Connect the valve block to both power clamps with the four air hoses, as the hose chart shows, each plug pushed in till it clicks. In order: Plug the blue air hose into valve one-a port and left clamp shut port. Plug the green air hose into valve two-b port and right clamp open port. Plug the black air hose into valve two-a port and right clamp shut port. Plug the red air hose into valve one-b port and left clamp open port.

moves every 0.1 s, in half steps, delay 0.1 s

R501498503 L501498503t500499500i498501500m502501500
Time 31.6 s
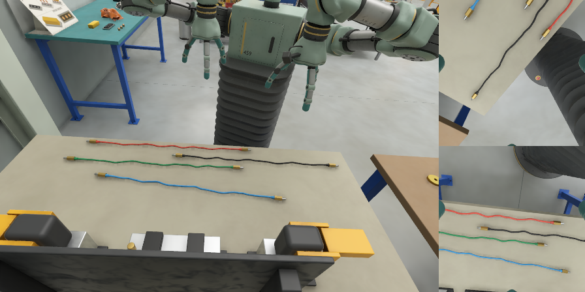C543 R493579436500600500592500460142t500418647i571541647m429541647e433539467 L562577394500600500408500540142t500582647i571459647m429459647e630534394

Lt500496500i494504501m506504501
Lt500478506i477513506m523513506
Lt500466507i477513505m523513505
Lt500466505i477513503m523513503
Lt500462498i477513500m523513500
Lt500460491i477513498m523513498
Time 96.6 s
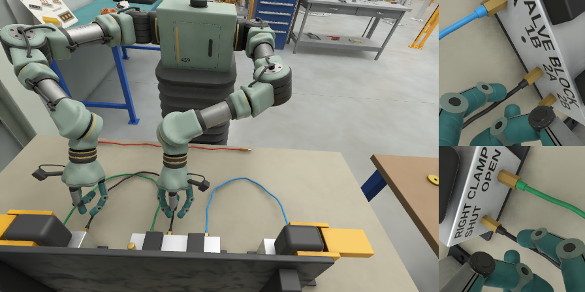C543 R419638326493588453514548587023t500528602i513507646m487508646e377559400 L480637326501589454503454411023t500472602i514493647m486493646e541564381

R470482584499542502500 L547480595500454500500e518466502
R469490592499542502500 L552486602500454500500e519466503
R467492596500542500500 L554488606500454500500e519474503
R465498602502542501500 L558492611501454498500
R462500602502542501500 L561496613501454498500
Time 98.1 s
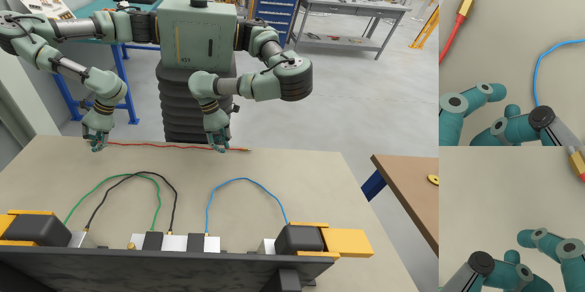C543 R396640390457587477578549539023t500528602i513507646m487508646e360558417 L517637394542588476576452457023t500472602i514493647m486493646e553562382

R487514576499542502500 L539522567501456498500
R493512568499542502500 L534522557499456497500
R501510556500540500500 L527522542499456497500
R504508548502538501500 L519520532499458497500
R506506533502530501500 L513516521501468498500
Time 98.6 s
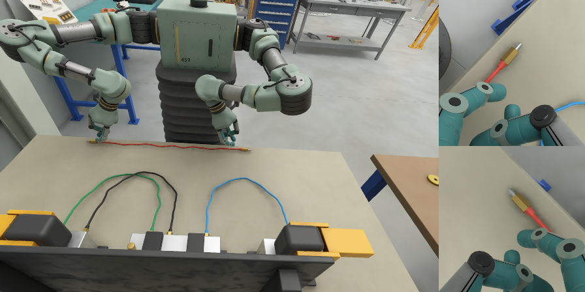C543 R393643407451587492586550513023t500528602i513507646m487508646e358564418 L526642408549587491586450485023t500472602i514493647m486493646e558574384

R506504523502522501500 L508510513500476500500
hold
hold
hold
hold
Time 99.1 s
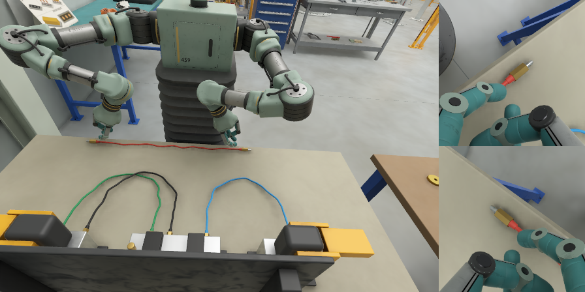C543 R394645412450587500587550500023t500528602i513507646m487508646e359567418 L528645411550587500587450500023t500472602i514493647m486493646e561579385

hold
R496510502e499504502 L511512502
R488524504e496508507 L521528502
R478542504 L531544504500502500500
R474546502 L535546505
R474540502 L531540504500502500500
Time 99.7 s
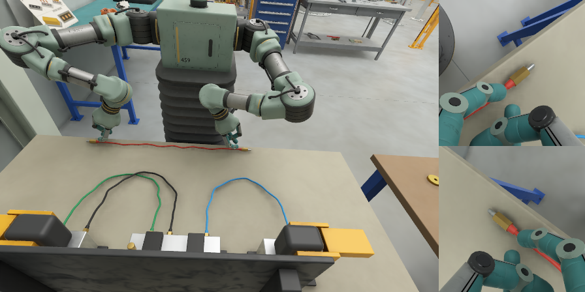C543 R392649412450587501587550500023t500528602i513507646m487508646e358568419 L530649411550587500587450500023t500472602i513493647m486493646e563581386

R479526503e491506513 L525526502
R488512504e497498505 L516514501
R496506502 L509508501
Ri500501501m499501501 Li500499500
R500504500i501503502m498503502 Li501497501m500498501
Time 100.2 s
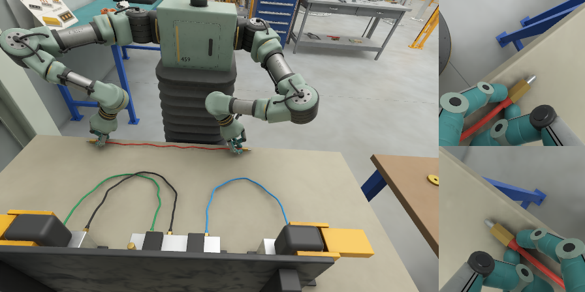C543 R388655412450587500587550500022t500528602i513506646m488506646e356570422 L535655411550587499587450499022t500472602i513494646m486493646e568584388

Ri502505503m497505503 Li502495502m500496502
Ri503507503m496506503 Li503493503m500494503
Ri504509503m495508504 Li504491503m500493504
Ri504511504m494510505 Li491500499m509500500
R499504502 Li480509487m520509487
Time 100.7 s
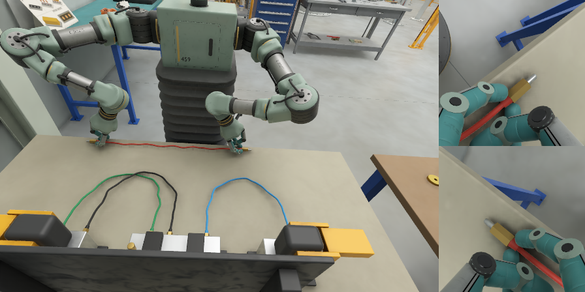C543 R388655412450587500587550500021t500528602i513506646m488506646e356570422 L535654411550587499587450499022t500472602i513494646m488494646e568584388

Lt500500499m519508487
Ri501502500m497502500 Li483506489m517505489
Ri502504500m495503500 Li484502492m515500492
Ri502505500m494504500 Lt500500501m515498493
Ri503507501m493506502
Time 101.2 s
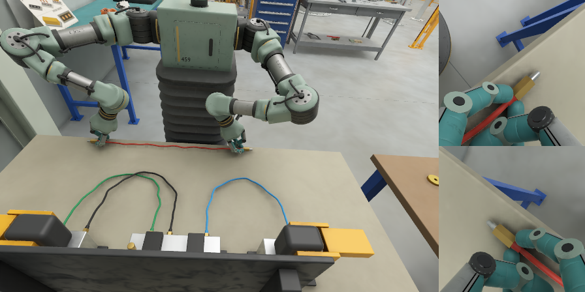C543 R388655412450587500587550500021t500528602i513506646m488506645e356570422 L535655411550587499587450499016t500472601i510498644m490499644e568584388

Rt500500499i504509502m493507503 L501498503
Ri505510504m492509505
hold
hold
hold
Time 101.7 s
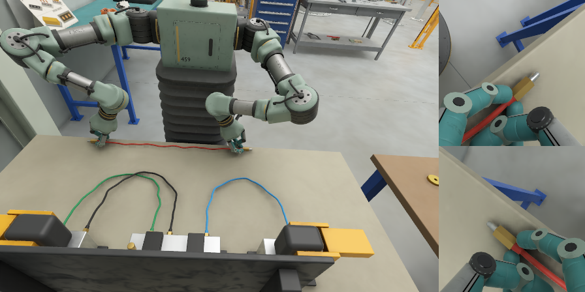C543 R387655412450587500587550500023t500528601i513507645m487507645e356570422 L535655411550587499587450499016t500472602i510497644m490498645e568584388

hold
hold
hold
L500500500
hold
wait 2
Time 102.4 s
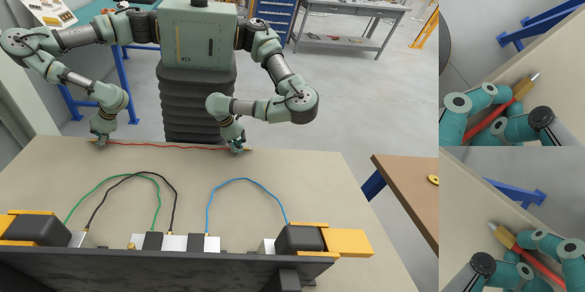C543 R387655412450587500587550500023t500528601i513507645m487507645e356570422 L535655411550587499587450499016t500472602i510497644m490498645e568585388

Rt500500502i491495499m510495499
Ri481489487m518490489
Ri482490487m517491489
Ri485494489m514496491
Ri487500493m513500493
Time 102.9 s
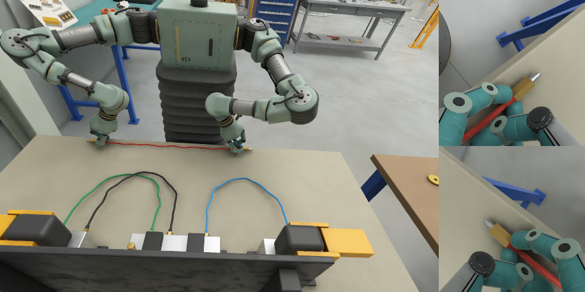C543 R387655412450587500587550500016t500528603i509501643m490501644e356571422 L535655411550587499587450499016t500472602i510497644m490498645e568585388

Rm513500494
Rt500500499
hold
hold
hold
R506484494499496502500 L502486494500504500500
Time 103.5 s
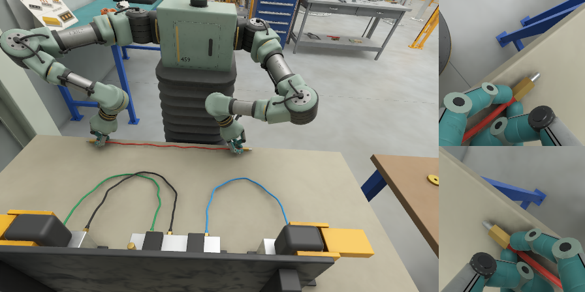C543 R387655412450587500587550500016t500528602i509501642m489502644e356571422 L535655411550587499587450499016t500472602i510497644m490498645e568584388

R511470483497492501500 L503472485500510500500
R520448467498482499500 L505450467501520503500
R529434454501472498500 L510436453501528503500
R539428442501464498500 L518428442501538503500
R549430434500458500500 L525430435499542502500
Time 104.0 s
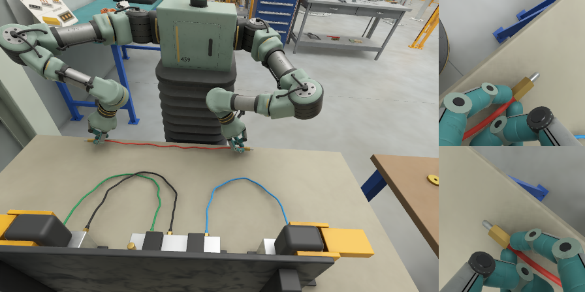C543 R390649407451587495587549508016t500528602i509501642m489502644e357566420 L535649406549587495586451490016t500472602i510497644m490498645e569577387

R561438428500458500500 L533438430501546503500
R574446427500456500500e555450443 L533448426501546503500
R588454424500458500500 L530456424501544503500
R597462423498458499500 L524462422499542502500
R604470425501462498500 L518470423500540500500
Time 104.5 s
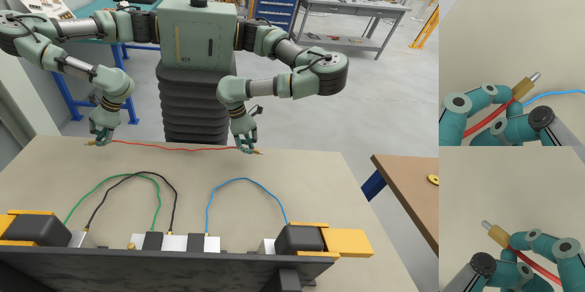C543 R403636390455587481580549535016t500528602i509501642m489502644e367555409 L540636390543588480579453462016t500472602i510497644m490498645e579558390

R607476427501464498500 L514476425500538500500
R610482430501466498500 L508482428502536501500
R612486431499466497500 L506484430501536503500
R614490432499466497500 L503488432501536503500
R614492435499466497500 L503492432499534502500e518492512
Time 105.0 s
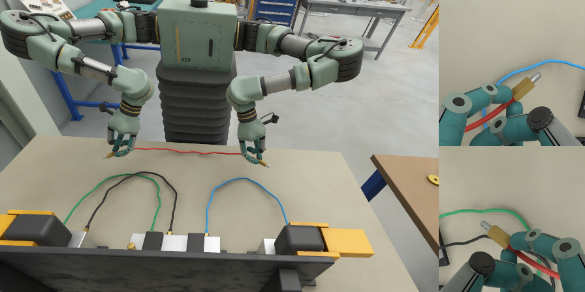C543 R427631373463588470567548556016t500528602i509501642m489502644e385551396 L543631373535589470565454440016t500472602i510497644m490498645e587551395

R614496435500466500500 L500496432499534502500e513496509
R614500435500468500500 L500498432500534500500e510498507
R612504433500466500500 L499502434502536501500
R612506433499466497500 L500506432502536501500
R610508434499464497500 L500510432501536503500
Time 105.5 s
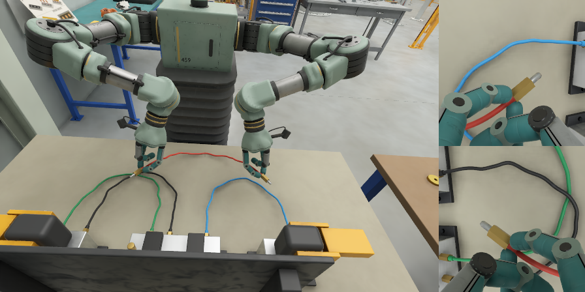C543 R452631357471588462551547571016t500528602i509501642m489502644e404552387 L543631357525589462548455425016t500472602i510497644m490498645e590550397

R610512434499464497500 L500512432502538501500
R606518432501462498500 L501516431502540501500
R601524433501460498500 L502520429502542501500
R587528431501458498500 L504528430502544501500
R575532435499458497500 L507532432502544501500
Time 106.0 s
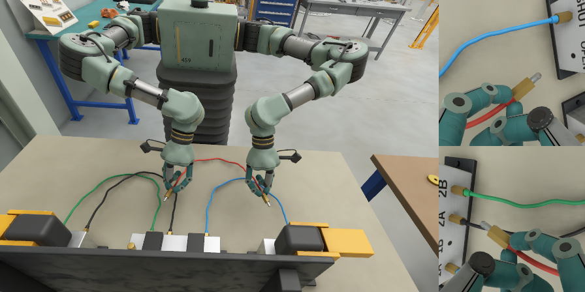C543 R476635342483589457530546584016t500528602i509501642m489502644e422558383 L543635341512590459524457413016t500472602i510497644m490498645e592554398

R553536439498462499500 L509536441500538500500e494528494
R537538448498470499500 L510536449499530502500
R520534460498482499500 L507530461499518502500
R509524472498490499500 L505524475500510500500
R502512487 L502512487
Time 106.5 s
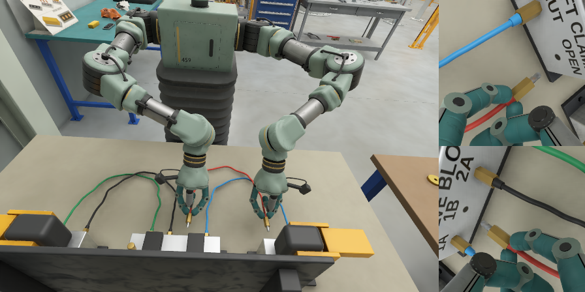C543 R489643328495589455508545589016t500528602i509501642m489502644e431567382 L545643328500591458501458409016t500472602i510497644m490498645e591560397

hold
R498498503
hold
hold
hold
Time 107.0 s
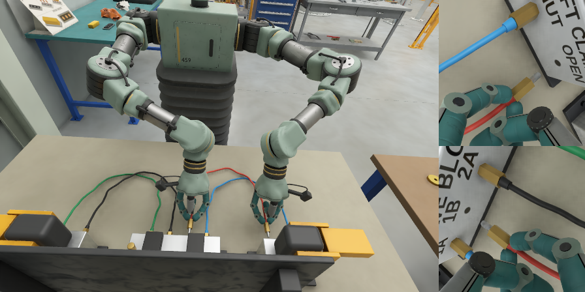C543 R490645326496589454506546589016t500528602i509501642m489502644e432569383 L545645326500591458499458409016t500472602i510497644m490498645e590562396

hold
R496498502 L498496503
R493498503 L495494504
hold
hold
hold
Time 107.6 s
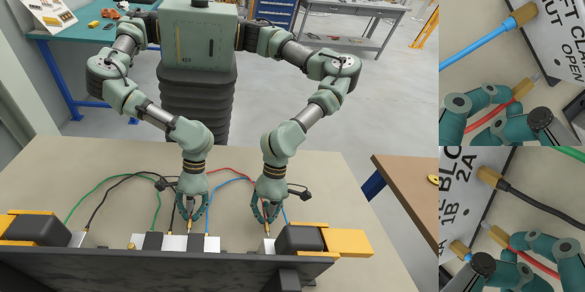C543 R489645326496589454507546589016t500528602i509501642m489502644e431569383 L545645326500591458499458409016t500472603i510497644m490498645e590562396

hold
R498496499 L498496499497502501500
R499494494498500499500 L500496493
R499494487498498499500 L502494487496504499500
R498494482496498499500 L501494481496504499500
R497496479 L497494479496504499500
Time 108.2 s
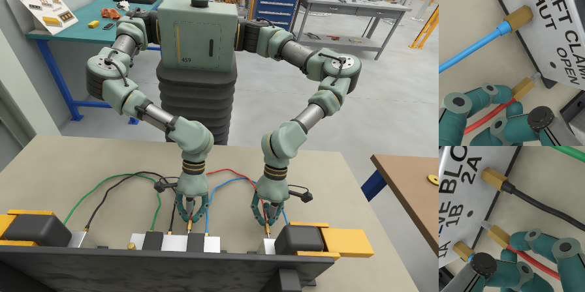C543 R489645324497589454506546588016t500528602i509501642m489502644e431569383 L545645324499590457498457410016t500472602i510497644m490498645e590562396

R497496479 L497494479
R497496479 L498494477
R497494479 L497494479
R497494479 L497492479
R496492481 L499492480
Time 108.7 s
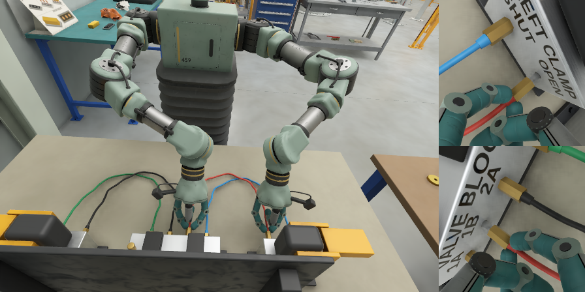C543 R489645319497588453506548588016t500528602i509502642m489503644e433570383 L545644318499590455497455411016t500472602i510497644m490497645e588563395

R496490478 L498490477
R493490474 L498490474
R495494472 L497492472
R493492471 L497492472
R493494474 L499492473
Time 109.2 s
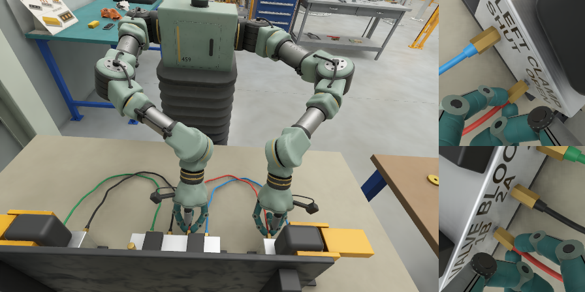C543 R489643316497588453506547588019t500528602i509507643m490508645e436571383 L545643315499590456497456410020t500472602i509491645m490491646e585563393

R493494474t500500499 L498494474
Ri487490492m513489492
L498496484m515509491
Rt500500501m512489492 Lt500500499
hold
Lt500500499
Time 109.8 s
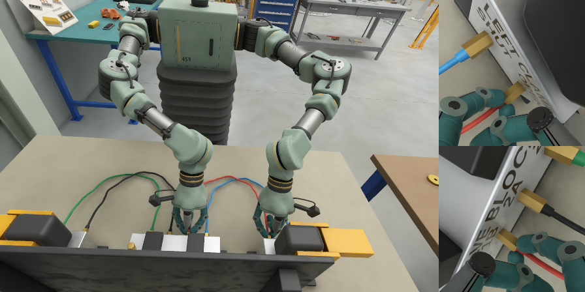C543 R489643314497589454506546588021t500528602i509510644m490511645e438572383 L545643313499590457497457410023t500472602i509488645m491488646e583564392

R495496487
R494496491 L498496492
R495498497 L498498496
R495502504 L498500506
R497504512 L498504513
R498504513 L499504516
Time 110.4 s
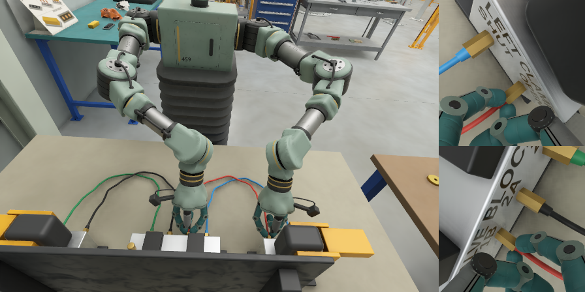C543 R489644315497588453506547588019t500528602i509507643m490509645e437571383 L545643314499590456497456410021t500472601i509490645m491490646e583564392

R498502513 L497502515
R498500511 L497500512
hold
R498496506
hold
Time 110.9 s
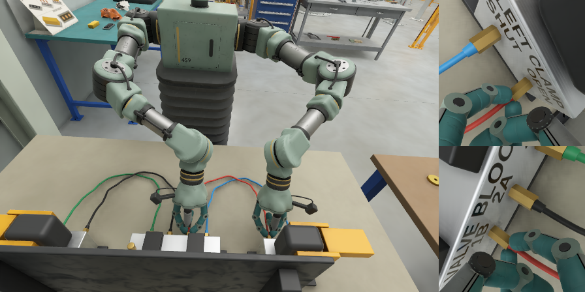C543 R489645316497588452506548588016t500528602i508501642m489502644e435571383 L545644315499589455497455411015t500472601i509497644m492497644e586564394

Ri488499494
Rt500500499
hold
R500496507t500500499
hold
hold
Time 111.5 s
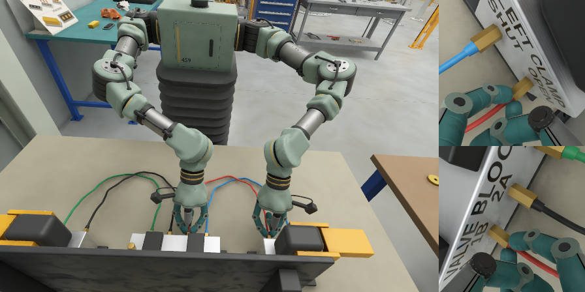C543 R489645317497588452506548588015t500528601i509500642m490501643e435571383 L545644316499589455497455411015t500472601i509498644m492498644e586564394

hold
R498496506
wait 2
Li509495499m491495499
Lt500500501
Li509495499m491495499
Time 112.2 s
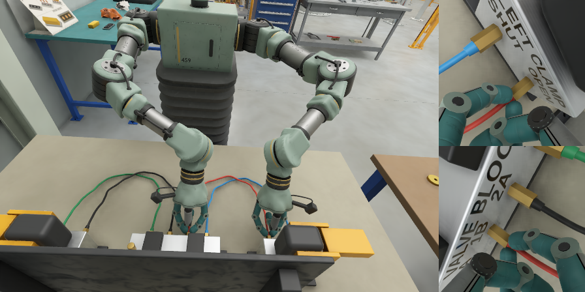C543 R489645317497588452506548588015t500528601i509500642m490501643e435571383 L545644316499589455497455411018t500472601i511497643m490496642e586563394

Li506496501m493496501
Li500498503m500498503
Li497499503m503500503
Lt500500499i495500502m504501502
Li496501501m503501501
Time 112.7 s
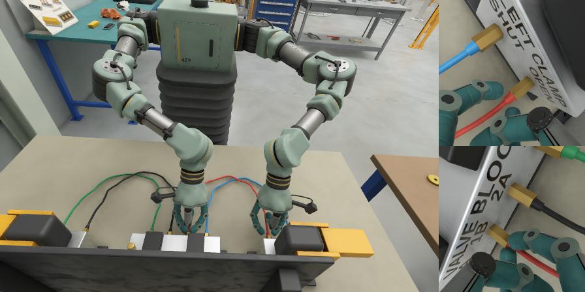C543 R489645317497588452506548588015t500528601i509500642m490501643e435571383 L545644316499589455497455411027t500472602i517491646m484492645e586564394

Lm502500501
hold
hold
Lt500500501
hold
R498496506i507504501m494504500
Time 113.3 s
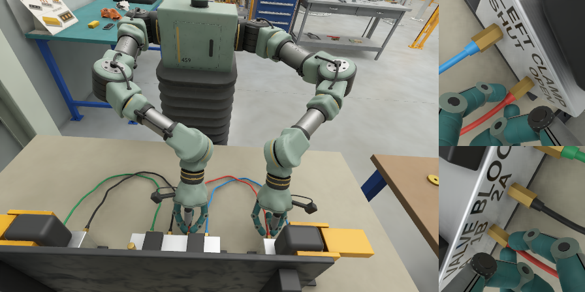C543 R489645317497588452506548588015t500528601i509500642m490501643e435571383 L545644316499589455497455411024t500472602i514492646m486492647e586564394

Ri510506500m491505499
Ri509505499m491505499
Rt500500501i509506500m493504500
Ri501503503m500502503
Ri497502503m504501503
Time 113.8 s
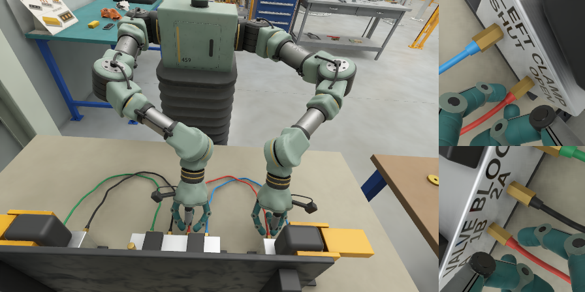C543 R489644317497588452506548588029t500528602i519506642m482506642e435571383 L545644316499589455497455411024t500472602i514492646m486492647e586564394

Ri494500503m505500503
Ri496500502m504500502
hold
Ri499500501
hold
hold
